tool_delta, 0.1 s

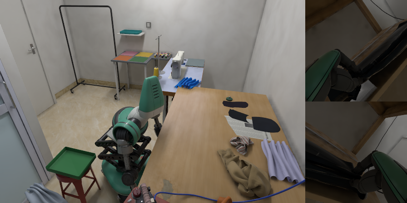R 202 1415 613, 56 79 -25, 72 -61 -33, 0, tips 15 35 125, 25 48 125, 8 51 127, -10 43 56, -22 42 51. L 308 1416 980, 42 80 -43, -57 60 56, 0, tips 15 -35 125, 25 -48 125, 6 -50 126, -10 -43 56, -22 -42 51. Base. Camera 1731, -1 51 86, 100 1 0

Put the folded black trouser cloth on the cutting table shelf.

R500491502500501499500t504534484i494484493m496482490r500500500l500500500 L502507502500500499500t504465483i493516492m498516490r500500500l501501501 B500500500
